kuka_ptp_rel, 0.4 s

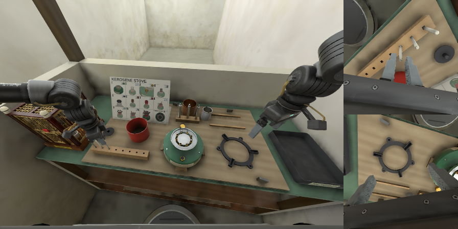R joints 137 53 -124 130 -77 23 141, 400 -360 293, 1 0 -100, -34 94 0, 110. L joints 111 49 -126 118 -67 4 95, 450 350 142, 0 0 -100, 87 48 0, 20. Torso joints 752. Base. Head 0 45. Camera 131 0 650, 70 0 -71, 0 -100 0

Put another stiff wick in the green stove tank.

R: PTP_REL {A1 -0.05, A2 -0.02, A3 -0.02, A4 -0.10, A5 0.01, A6 -0.02, A7 -0.08}
L: PTP_REL {A1 -0.48, A2 0.18, A3 0.00, A4 -0.14, A5 0.34, A6 -0.26, A7 -0.29}
L: GRIP(0.0)
